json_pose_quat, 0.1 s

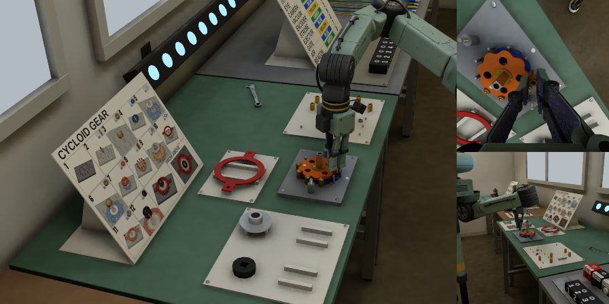R 579 47 73, 0 0 -100, -56 83 0, 11. Base. Camera 679 1383 912, 10 -85 -52, -99 -8 -6
{"arm": {"position": [0.579, 0.047, 0.073], "rotation": [0.001, 0.295, -0.955, 0.001], "gripper": 0.011}, "base": [0.000, 0.000, 0.000]}

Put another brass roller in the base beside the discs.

{"arm": {"position": [0.579, 0.046, 0.071], "gripper": 0.008}}
